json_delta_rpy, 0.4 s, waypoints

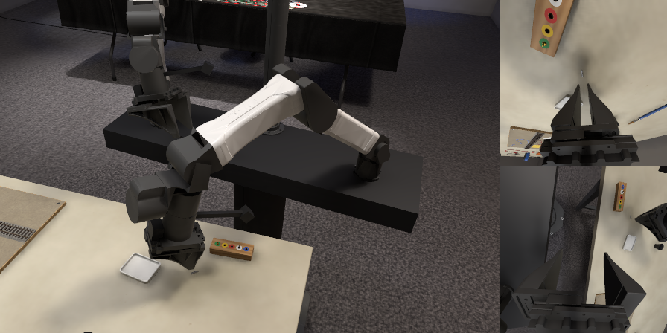R 234 -123 182, 21 30 -93, 96 12 25, 75. L 474 16 40, 17 -17 -97, 71 70 0, 14. Camera 917 296 679, -75 -27 -61, -37 93 3

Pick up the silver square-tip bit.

{"right": {"position": {"x": 0.0, "y": -0.1, "z": 0.0}}, "left": {"position": {"x": -2.8, "y": 0.6, "z": -26.3}, "rotation": {"roll": 0.4, "pitch": 0.8, "yaw": 2.4}}}
